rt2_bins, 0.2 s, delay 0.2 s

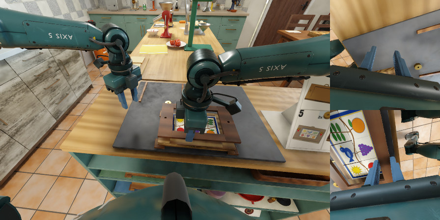R 355 -54 79, 0 0 -100, -100 3 0, 24. L 470 155 99, 0 -1 -100, 85 -53 0, 40. Base. Camera 112 5 404, 72 4 -69, 6 -100 0

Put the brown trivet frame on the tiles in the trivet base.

0 129 127 126 128 128 128 221 128 128 128 128 128 128 163 128 128 128
